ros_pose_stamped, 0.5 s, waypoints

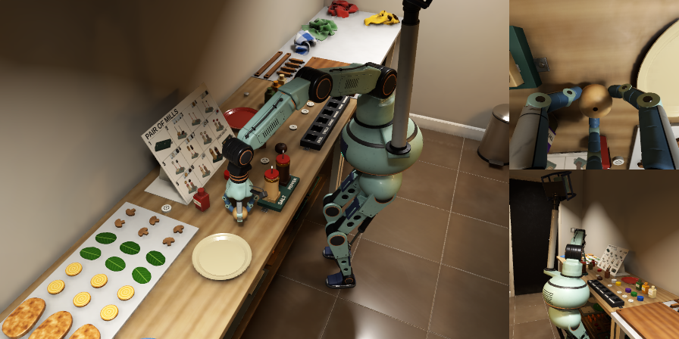R 481 478 47, 0 1 -100, 84 55 0, 45, tips 0 -29 146, 28 16 146, -27 16 146. Base. Camera 377 1540 1088, 4 -78 -63, -100 -4 -1
pose: {position: {x: 0.4812, y: 0.4780, z: 0.0467}, orientation: {x: -0.477, y: -0.879, z: -0.003, w: 0.002}}
gripper: {position: 0.0455}
thumb: {thumb_x: 0.0000, thumb_y: -0.0290, thumb_z: 0.1461}
index: {index_x: 0.0277, index_y: 0.0159, index_z: 0.1461}
middle: {middle_x: -0.0270, middle_y: 0.0159, middle_z: 0.1461}
base: {forward: 0.0000, left: 0.0000, turn_left: 0.000}

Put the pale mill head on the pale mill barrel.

pose: {position: {x: 0.4690, y: 0.4178, z: 0.1345}, orientation: {x: -0.482, y: -0.876, z: -0.002, w: 0.002}}
gripper: {position: 0.0309}
thumb: {thumb_x: 0.0000, thumb_y: -0.0180, thumb_z: 0.1426}
index: {index_x: 0.0139, index_y: 0.0081, index_z: 0.1411}
middle: {middle_x: -0.0147, middle_y: 0.0083, middle_z: 0.1417}
base: {forward: -0.0006, left: 0.0009, turn_left: -0.001}
